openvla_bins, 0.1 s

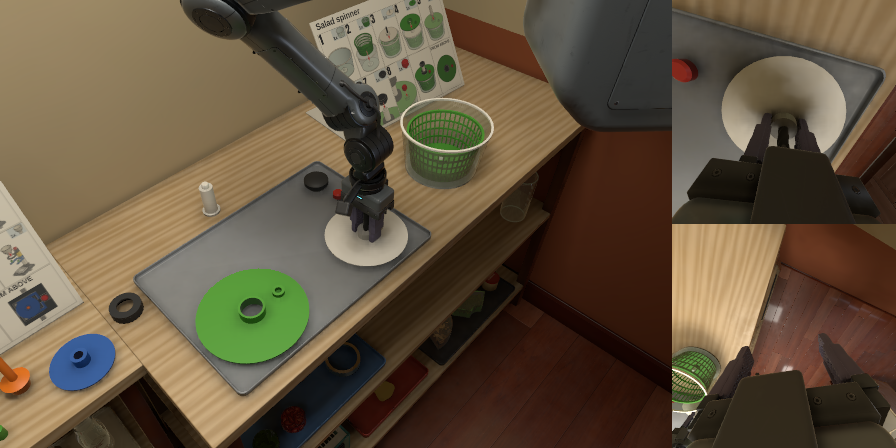R 630 -344 1142, 2 70 72, 98 14 -17, 94. L 62 11 1087, 2 70 72, 74 47 -48, 35. Base. Camera 1693, -2 -70 -72

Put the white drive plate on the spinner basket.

128 128 128 128 128 128 255 128 128 128 128 128 128 71 128 128 128
